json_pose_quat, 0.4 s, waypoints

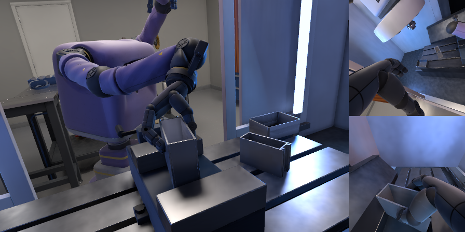R 640 -593 174, 48 -48 -73, -79 -60 -12, 38, tips 17 14 105, 26 68 107, 7 68 107. L 407 -80 459, 0 0 -100, -100 0 0, 83, tips 17 11 104, 26 -92 107, 7 -92 107. Camera 786 -907 336, -39 86 -33, 92 38 -11
{"right": {"position": [0.640, -0.593, 0.174], "rotation": [0.110, 0.823, -0.436, 0.349], "gripper": 0.038, "thumb": [0.017, 0.014, 0.105], "index": [0.026, 0.068, 0.107], "middle": [0.007, 0.068, 0.107]}, "left": {"position": [0.407, -0.080, 0.459], "rotation": [0.000, -0.707, 0.707, 0.002], "gripper": 0.083, "thumb": [0.017, 0.011, 0.104], "index": [0.026, -0.092, 0.107], "middle": [0.007, -0.092, 0.107]}}

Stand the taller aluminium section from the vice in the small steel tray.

{"right": {"position": [0.659, -0.539, 0.217], "rotation": [0.079, 0.862, -0.348, 0.360], "gripper": 0.023, "thumb": [0.019, 0.042, 0.098], "index": [0.026, 0.045, 0.100], "middle": [0.007, 0.055, 0.104]}, "left": {"position": [0.406, -0.079, 0.460], "rotation": [0.000, -0.707, 0.707, 0.000]}}
